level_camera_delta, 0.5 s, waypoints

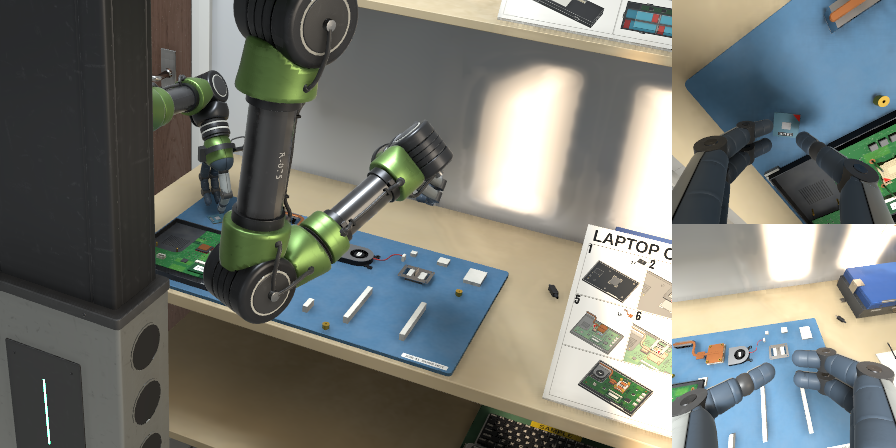R 196 753 1545, 37 68 63, 87 -3 -48, 16, tips 0 -17 130, 12 16 131, -12 16 131. L -187 954 1846, 0 100 0, 48 0 -88, 25, tips 0 22 145, 12 -20 147, -12 -20 147. Base. Camera 1854, 3 47 88, 100 -7 0

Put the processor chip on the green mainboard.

R500501500500500500501t500500500i500500500m500500500 L501525499500500500499t500500500i500500500m500500500 B500500500
